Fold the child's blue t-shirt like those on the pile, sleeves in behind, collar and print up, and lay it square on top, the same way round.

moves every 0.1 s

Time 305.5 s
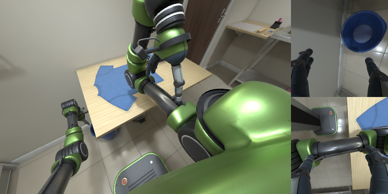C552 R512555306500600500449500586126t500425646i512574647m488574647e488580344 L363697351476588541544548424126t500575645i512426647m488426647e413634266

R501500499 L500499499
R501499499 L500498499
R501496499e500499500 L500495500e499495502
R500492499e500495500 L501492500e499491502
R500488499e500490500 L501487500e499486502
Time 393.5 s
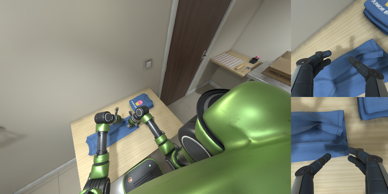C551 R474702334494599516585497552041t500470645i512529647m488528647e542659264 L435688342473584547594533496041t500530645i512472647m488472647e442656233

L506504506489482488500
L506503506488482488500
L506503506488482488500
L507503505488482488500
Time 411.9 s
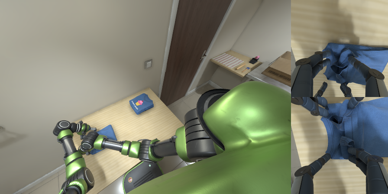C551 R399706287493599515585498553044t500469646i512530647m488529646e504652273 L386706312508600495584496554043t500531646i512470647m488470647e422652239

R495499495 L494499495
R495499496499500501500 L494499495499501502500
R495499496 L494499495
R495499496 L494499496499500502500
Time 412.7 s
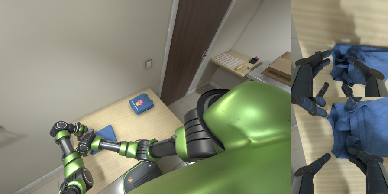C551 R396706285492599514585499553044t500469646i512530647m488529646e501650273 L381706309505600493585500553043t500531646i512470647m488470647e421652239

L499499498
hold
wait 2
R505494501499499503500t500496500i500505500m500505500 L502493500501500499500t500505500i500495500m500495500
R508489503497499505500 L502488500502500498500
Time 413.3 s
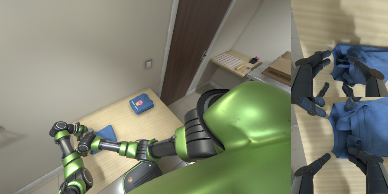C551 R396706285491599514585500553045t500468646i512531647m488530646e501650273 L381706309505600493585500553045t500532646i512469647m488469647e421652239

R511484504496498507500 L502484500502500497500
R512483505495498507500t500498500 L503483500502499496500
R512483504495498507500 L503482501502499496500
R512483505496499507500 L503483501502499496500
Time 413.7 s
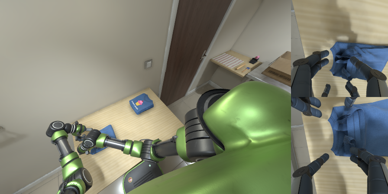C551 R399701286483598509583509554052t500465646i512534647m488534646e507653274 L381701309509600495584495553053t500535646i512466647m488466647e420651239

R513486506 L507486503
R515489508499500501500 L512489506501500499500
R518491510501500499500 L518491509500501501500
R521491512502501497500 L522491512
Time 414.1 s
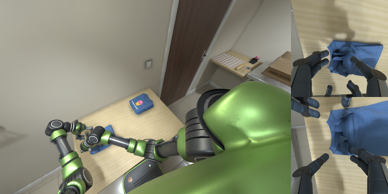C551 R403697289480598507583513554053t500465646i512534647m488534646e512655274 L384697311511599497584493554053t500535646i512466647m488466647e421652239

R524491513502501497500 L526490514499500502500
R526489515502501497500 L528490515499500502500
R527489515502501496500 L529489516499500502500
R528489516502501496500 L530489516499500502500
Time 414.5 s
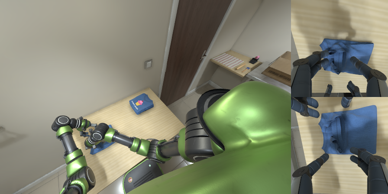C551 R411694293483598509584509554053t500465646i512534647m488534646e517656274 L392694316508600496584495553053t500535646i512466647m488466647e424652240

R528489516503501496500 L529489516499500502500
R528490516503500496500 L529489516499500502500
R526490515502500496500 L527490515499500502500
R524490514502501496500 L526490514499500502500
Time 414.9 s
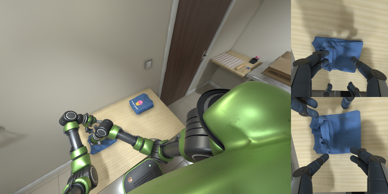C551 R420690299488598512584504554053t500465646i512534647m488534646e521657274 L401690322506600494585498553053t500535646i512466647m488466647e427652242

R521491512502501497500 L523491512
R518493510502501497500 L519492510499500501500
R512495506 L513495506
L507497503
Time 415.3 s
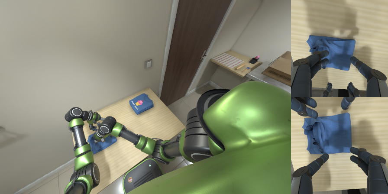C551 R425688303491599514585500553053t500465646i512534647m488534646e523657274 L408688325504600493585500553053t500535646i512466647m488466647e428652244

hold
hold
hold
hold
R502503500500500501500t500504500i500496500m500496500 L499501496500500501500t500504500i500496500m500496500
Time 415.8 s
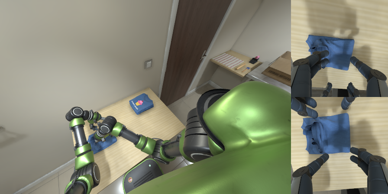C551 R426688303492599514585500553052t500465646i512534647m488534646e523657274 L408688326504600493585500553053t500536646i512466647m488466647e429651245

R504507502t500505500i500495500m500495500 L497502492499501503500t500509500i500491500m500491500
R506511503499499502500t500505500i500495500m500495500 L495504488498501504500m500492500
R508513503t500505500i500495500m500495500 L494505486498501506500t500505500
R508515504499499502500t500505500i500494500m500495500 L493507484498500506500
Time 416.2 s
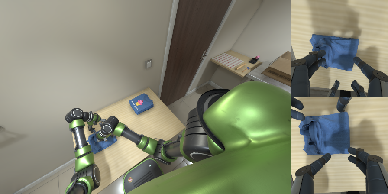C551 R428691304490599513585501553040t500471646i512528647m488528647e525658273 L406689322500600491585505553069t500544646i512457647m488458647e429652243

R509516504499499502500t500501500i500499500m500499500 L493508482498500507500
R509518505498500503500t500508498i500494499m500494499 L492508481497500507500
R510518505t500502500i500498500m500498500 L492508481497501507500
R509518505499500503500t500506498i500495498m500496499 L492508481497501507500
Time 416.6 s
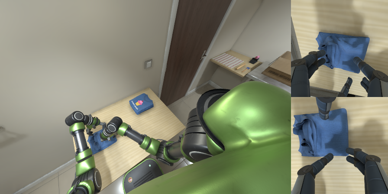C551 R430697306487598512584505554031t500476645i512524646m488524646e529658273 L403692316492599488584513552070t500544646i512457647m488457647e431654239

R509518505499499502500t500498500i500501500m500500501 L492508482498501508500
R509517505499499502500t500498501 L492508482498500507500
R508515504499499502500i500502501 L493507483498500507500
R508513504499500502500 L494506485498500506500
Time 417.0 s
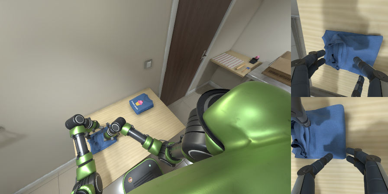C551 R433703308485598510584507554033t500474646i512524646m488524647e532659272 L400695310484598486583521551070t500544646i512457647m488457647e433655235

R506512502499500502500 L495506487498501505500
R505510502 L497506492
R502509501 L498508495
R501509500 L500510498
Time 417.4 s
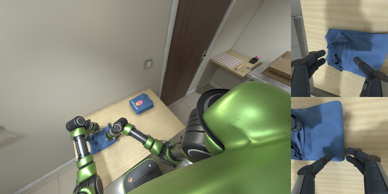C551 R434706308483598509584509554033t500474646i512525647m488524647e533659271 L399697308481597485583524550070t500544646i512457647m488457647e434656232

R501510499 L501511499
R501511499 L501512499
R501512499 L501513499
R501512499 L501514500
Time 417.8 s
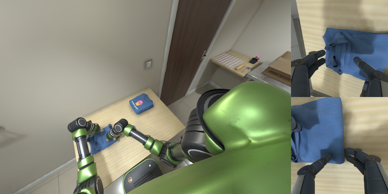C551 R434710308483598509584509554033t500474646i512525647m488524647e534659271 L399701308481597485583524550070t500544646i512457647m488457647e434656232

R501511499 L501513500
R500510500 L501512500
R500508500 L500509499
R500505500 L500506499
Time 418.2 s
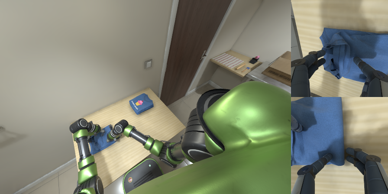C551 R434714308483598509584509554033t500474646i512525647m488524647e534659271 L399706308481597485583525550070t500544646i512457647m488457647e435656231

hold
R501501499
R501500499
hold
hold
hold
Rt500500499
R500500499
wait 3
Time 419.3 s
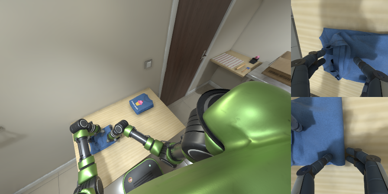C551 R434714308483598509584509554032t500475645i512525647m488524647e533659271 L399706308481597485583524550070t500544646i512457647m488457647e435656231

Rt500500501
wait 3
R501500499t500499500
hold
hold
L498500498
L496501496
L493502494
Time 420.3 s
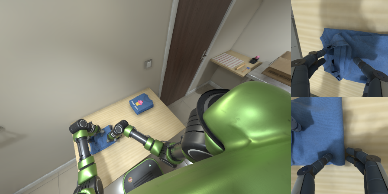C551 R434714308483598509584509554033t500475645i512525647m488524647e534659271 L398707307481597485583524550070t500544646i512457647m488457647e434656231

L492502494
L492501494
Rt500499501 L492500494
L492500493
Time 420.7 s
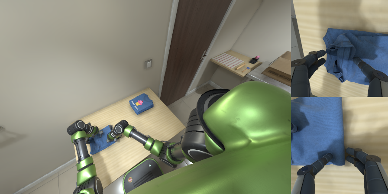C551 R434714308483598509584509554033t500474646i512525647m488524647e534659271 L395707306481597485583524550070t500544646i512457647m488457647e434657231

L491499493
L491499493
Rt500499500 L491499493
L491499494
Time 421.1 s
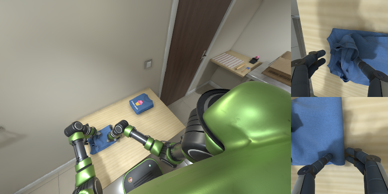C551 R434714308483598509584509554033t500474646i512525647m488524647e534659271 L392707303481597485583524550070t500544646i512457647m488457647e433657230

L491499493
L491499494
L491499493
L491500494
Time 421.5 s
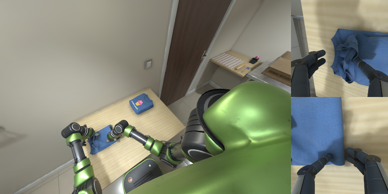C551 R434714308483598509584509554033t500474646i512525647m488524647e534659271 L388707301481597485583524550070t500544646i512457647m488457647e433657230

L491500493
L491499494
L491499493
Rt500500499 L491499493
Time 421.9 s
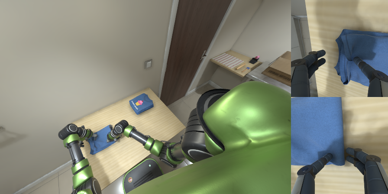C551 R434714308483598509584509554033t500474646i512525647m488524647e534659271 L385707300481597485583524550070t500544646i512457647m488457647e432657229

L492499494
L494499496
hold
Lt500499500
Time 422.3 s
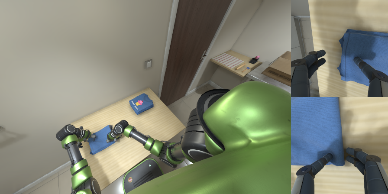C551 R434714308483598509584509554033t500474645i512525647m488524647e534659271 L383707298481597485583524550071t500545646i512457647m488457647e431656229

Rt500500501
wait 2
L501493499
L501487499
L501483499
